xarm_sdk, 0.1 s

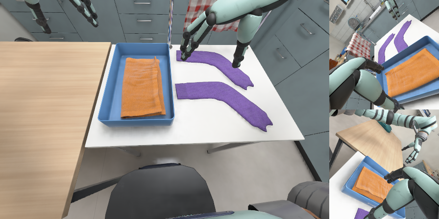R 400 -117 249, 1 1 -100, 30 95 1, 81, tips 13 -11 103, 18 89 104, 3 89 105. L 528 171 248, 1 0 -100, -29 96 0, 81, tips 12 10 103, 18 -89 104, 3 -90 105. Base. Head -6 46. Camera 228 -8 393, 44 -7 -90, -9 -100 3
right.set_servo_cartesian([400.3, -116.6, 249.0, 179.6, 0.2, 162.6])
right.set_gripper_position(850)
right.move_thumb(12.7, -10.7, 103.2)
right.move_index(17.8, 88.9, 104.3)
right.move_middle(3.3, 89.2, 105.4)
left.set_servo_cartesian([528.3, 171.2, 247.6, -180.0, 0.4, -163.3])
left.set_gripper_position(850)
left.move_thumb(12.3, 10.5, 103.1)
left.move_index(17.6, -88.7, 104.4)
left.move_middle(3.3, -89.6, 105.4)
base.move(0.0, 0.0, 0.0)
head.move(-5.7, 45.7)

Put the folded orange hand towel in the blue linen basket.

right.set_servo_cartesian([398.2, -122.9, 252.3, 180.2, -0.3, 162.2])
right.move_thumb(12.8, -10.2, 103.4)
right.move_index(17.7, 88.1, 104.9)
right.move_middle(3.3, 88.7, 105.3)
left.set_servo_cartesian([523.5, 179.7, 251.5, -179.7, 0.0, -162.9])
left.move_thumb(12.4, 10.1, 103.7)
left.move_index(17.5, -88.5, 104.6)
base.move(-0.1, 0.0, 0.0)
head.move(-5.6, 45.6)
